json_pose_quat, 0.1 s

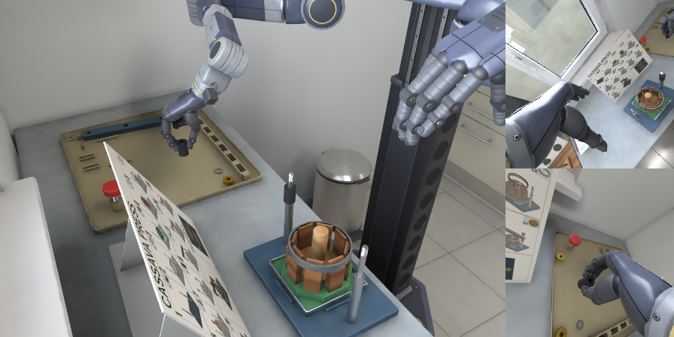R 494 -218 152, 0 0 -100, 77 -64 0, 14, tips 15 33 124, 25 61 125, 6 61 125, -10 42 56, -22 42 51. L 447 373 471, 0 0 -100, -88 48 0, 96, tips 15 12 123, 21 -106 124, 4 -106 125, -13 -107 122, -28 -104 102. Base. Camera 887 595 725, -48 -65 -59, -80 59 -1
{"right": {"position": [0.494, -0.218, 0.152], "rotation": [0.001, 0.905, 0.425, -0.002], "gripper": 0.014, "thumb": [0.015, 0.033, 0.124], "index": [0.025, 0.061, 0.125], "middle": [0.006, 0.061, 0.125], "ring": [-0.010, 0.042, 0.056], "little": [-0.022, 0.042, 0.051]}, "left": {"position": [0.447, 0.373, 0.471], "rotation": [0.001, 0.510, -0.860, -0.002], "gripper": 0.096, "thumb": [0.015, 0.012, 0.123], "index": [0.021, -0.106, 0.124], "middle": [0.004, -0.106, 0.125], "ring": [-0.013, -0.107, 0.122], "little": [-0.028, -0.104, 0.102]}, "base": [0.000, 0.000, 0.000]}

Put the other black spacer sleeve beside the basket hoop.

{"right": {"position": [0.504, -0.159, 0.166], "rotation": [0.001, 0.884, 0.468, -0.003], "gripper": 0.000, "thumb": [0.018, 0.052, 0.117], "index": [0.022, 0.050, 0.121], "middle": [0.006, 0.050, 0.120], "ring": [-0.011, 0.042, 0.056], "little": [-0.021, 0.041, 0.052]}, "left": {"position": [0.446, 0.373, 0.471]}}
